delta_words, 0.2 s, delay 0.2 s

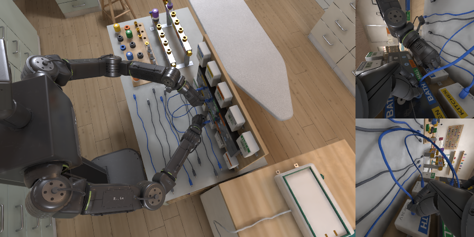R 142 985 410, 70 67 23, -32 1 95, 0, tips 17 34 104, 16 40 105, 6 37 53, -8 34 48, -18 34 43. L 120 875 473, 70 67 24, -32 0 95, 0, tips 15 -29 105, 15 -44 106, 6 -37 54, -9 -35 49, -18 -35 44. Base. Camera 1046, 0 92 40, 100 0 0

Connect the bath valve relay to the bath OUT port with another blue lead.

R left 4 up 2 near 3 tipaway 0t497514495i502485493m500501500r499502498l500501499 L left 4 down 3 away 1 tipaway 0t499489496i501511496m500500502r500500501l500501501 B500500500
